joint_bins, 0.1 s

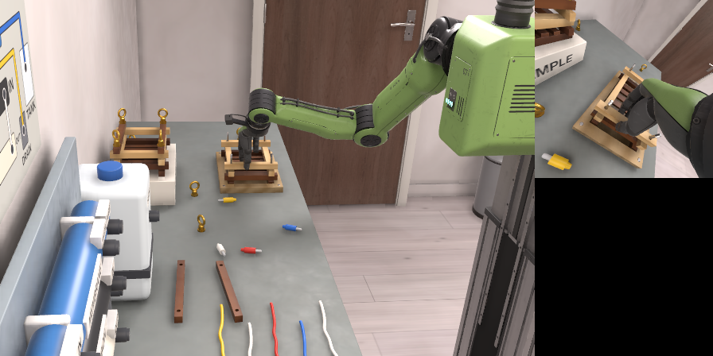R joints 13 36 93 -102 82, 464 -477 73, 2 3 -100, 2 -100 -3, 13, tips 15 33 125, 22 61 126, 4 60 126, -10 40 66. Torso joints 795. Base. Camera 683 1076 784, -16 -89 -43, -99 16 5

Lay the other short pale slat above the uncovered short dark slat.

128 128 129 127 128 39 128 127 128 128 130 128 128 129 128 128 128 128 128 128 128 128
